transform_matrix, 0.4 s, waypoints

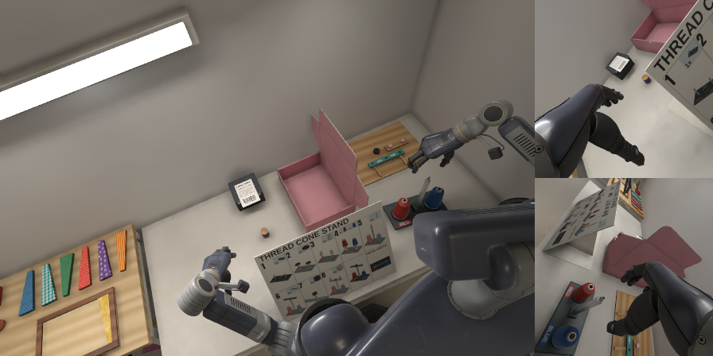R 399 -322 262, 7 4 -100, 33 94 6, 76, tips 15 1 124, 24 91 126, 6 93 125, -10 40 66, -22 39 60. L 400 380 218, 0 0 -100, -90 43 0, 96, tips 15 12 123, 21 -106 124, 4 -106 125, -13 -107 122, -28 -104 102. Base. Camera 16 249 1151, 56 -10 -82, -41 -89 -18
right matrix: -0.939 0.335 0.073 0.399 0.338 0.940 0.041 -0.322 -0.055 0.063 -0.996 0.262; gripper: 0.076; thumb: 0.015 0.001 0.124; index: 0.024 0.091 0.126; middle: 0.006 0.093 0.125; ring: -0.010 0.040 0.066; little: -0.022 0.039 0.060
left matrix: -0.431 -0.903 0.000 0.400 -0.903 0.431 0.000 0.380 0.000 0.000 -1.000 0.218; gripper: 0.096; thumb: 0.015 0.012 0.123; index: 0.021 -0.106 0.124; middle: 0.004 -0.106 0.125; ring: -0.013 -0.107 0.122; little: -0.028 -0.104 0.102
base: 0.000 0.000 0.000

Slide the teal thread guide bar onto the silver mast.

right matrix: -0.803 0.593 0.061 0.449 0.595 0.803 0.030 -0.331 -0.031 0.060 -0.998 0.222; gripper: 0.039; thumb: 0.015 0.020 0.124; index: 0.024 0.071 0.126; middle: 0.006 0.073 0.125; little: -0.021 0.039 0.059
